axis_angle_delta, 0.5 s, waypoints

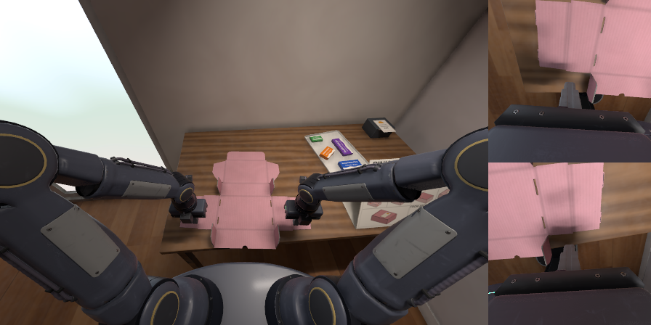R 312 -192 104, 0 0 -100, -2 -100 0, 0. L 319 181 104, 0 0 -100, -1 -100 0, 0. Base. Head 0 49. Camera 49 0 742, 65 0 -76, 0 -100 0

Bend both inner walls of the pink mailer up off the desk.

right position: 7.2 -9.4 -3.5; rotation: -0.96 -0.16 0.22 0.3
left position: 7.5 9.2 -3.5; rotation: 0.96 0.17 -0.20 0.3
base: 0.0 0.0 0.0
head: 0.1 0.0
